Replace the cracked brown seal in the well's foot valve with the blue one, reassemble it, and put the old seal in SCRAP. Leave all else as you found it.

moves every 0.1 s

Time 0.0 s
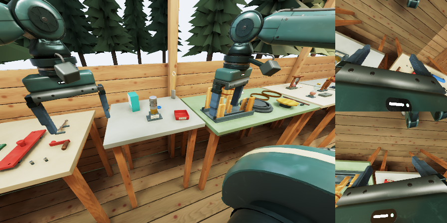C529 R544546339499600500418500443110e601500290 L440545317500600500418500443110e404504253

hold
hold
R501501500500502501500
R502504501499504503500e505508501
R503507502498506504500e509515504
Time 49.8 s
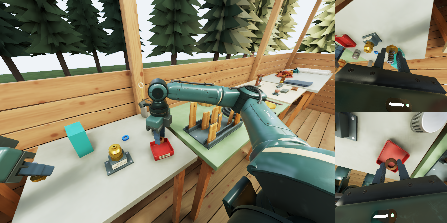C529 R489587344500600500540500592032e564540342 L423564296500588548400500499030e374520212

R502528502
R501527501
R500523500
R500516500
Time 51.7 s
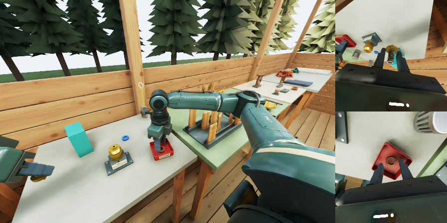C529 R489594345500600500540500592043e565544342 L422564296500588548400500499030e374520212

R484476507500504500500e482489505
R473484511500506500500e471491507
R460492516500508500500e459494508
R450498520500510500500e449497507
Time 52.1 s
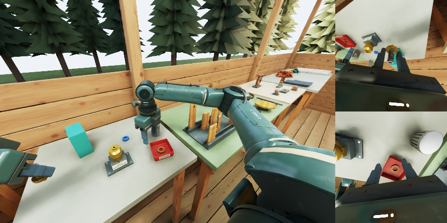C529 R476589351500600500549500587056e553541345 L422565296500588548400500499030e374520213

R446499522500512500500e446495503
R445500523500512500500
R446499522500511501500
R452499519500510501500
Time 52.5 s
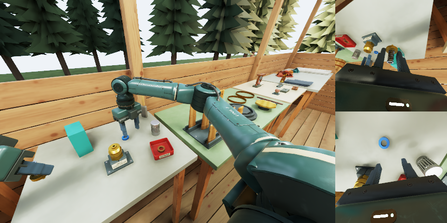C529 R453587360500600499563501578056e529538345 L423563296500588548400500499030e374519212

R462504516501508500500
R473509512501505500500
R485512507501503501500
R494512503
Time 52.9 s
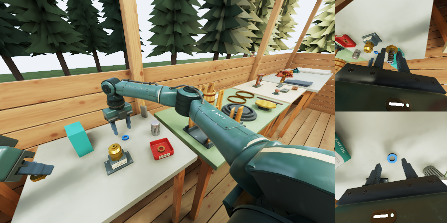C529 R443591364500600500568500573056e515540341 L423563296500588548400500499030e374519212

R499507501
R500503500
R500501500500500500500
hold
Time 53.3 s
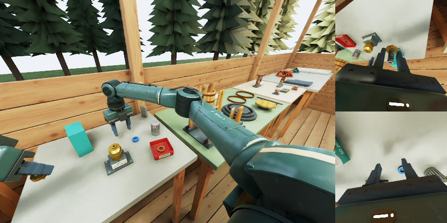C529 R443592364500600500568500573056e515541341 L423563296500588548400500499030e374519212

hold
R504499499
R507499499
R509499499
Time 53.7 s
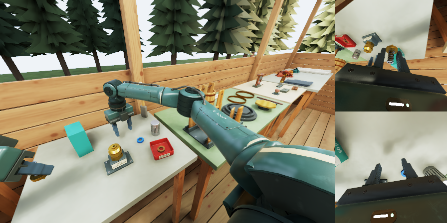C529 R445592364500600500568500573056e517541342 L423563296500588548400500499030e374519212

R508500499
R505500499
hold
R500500500
hold
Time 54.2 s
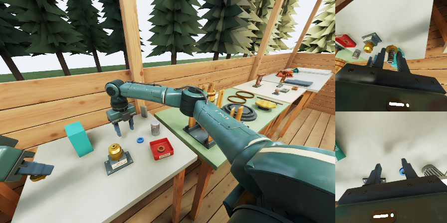C529 R447592364500600500568500573056e519541343 L423563296500588548400500499030e374519212

hold
hold
R504500499500504500500
R510500498500510500500
R519500496500518500500e523496505
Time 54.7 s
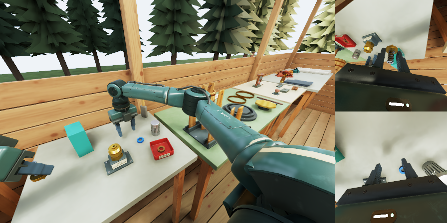C529 R449592363500600500573500569056e521541343 L423563296500588548400500499030e374519212

R526500494500525500500e530496506
R530500494500529500500
R530500494500528500500
R522500495499521499500
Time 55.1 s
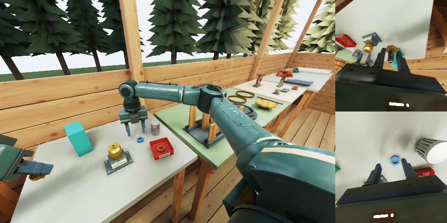C529 R462591361499600501595500532056e535540345 L422563296500588548400500500030e374519212

R513500497499514499500
R506500498
R503500500500502500500
R500500500
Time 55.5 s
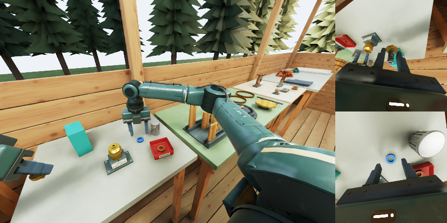C529 R464591360500600500597500523056e538540346 L423563296500588548400500499030e374519212

hold
hold
hold
R500506500
R499512499
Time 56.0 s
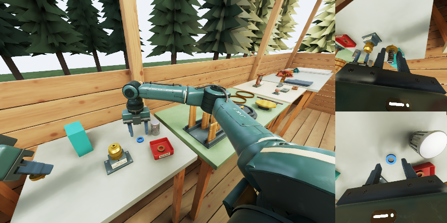C529 R464593360500600500597500523056e538541346 L423563296500588548400500499030e374519212

R499516499
R499516500
R500514500
R500511500
